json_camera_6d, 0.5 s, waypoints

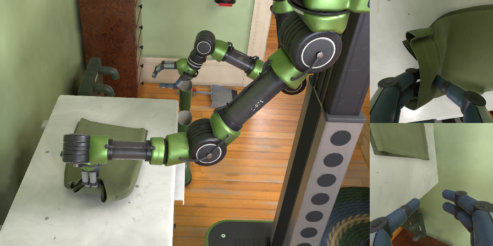R -97 -169 1675, -90 30 33, -44 -74 -52, 35, tips 0 -27 145, 12 26 146, -12 25 146. L -279 175 1352, -2 70 71, 12 -71 70, 4, tips 0 9 143, 12 -12 145, -12 -11 146. Base. Camera 1929, 4 -79 -61
{"right": {"position": [-0.097, -0.169, 1.675], "rotation": [-0.086, 0.608, -0.790, -0.436, -0.736, -0.519], "gripper": 0.035, "thumb": [0.000, -0.027, 0.145], "index": [0.012, 0.026, 0.146], "middle": [-0.012, 0.025, 0.146]}, "left": {"position": [-0.279, 0.175, 1.352], "rotation": [-0.993, -0.096, 0.071, 0.118, -0.705, 0.699], "gripper": 0.004, "thumb": [0.000, 0.009, 0.143], "index": [0.012, -0.012, 0.145], "middle": [-0.012, -0.011, 0.146]}, "base": [0.000, 0.000, 0.000]}

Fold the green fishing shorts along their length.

{"right": {"position": [-0.097, -0.169, 1.675], "rotation": [-0.086, 0.607, -0.790, -0.435, -0.736, -0.519], "gripper": 0.035, "thumb": [0.000, -0.027, 0.145], "index": [0.012, 0.027, 0.146], "middle": [-0.012, 0.025, 0.146]}, "left": {"position": [-0.277, 0.151, 1.352], "rotation": [-0.994, -0.092, 0.065, 0.111, -0.712, 0.694], "gripper": 0.000, "thumb": [0.000, -0.003, 0.138], "index": [0.012, -0.001, 0.141], "middle": [-0.012, -0.001, 0.142]}, "base": [0.000, 0.000, 0.000]}
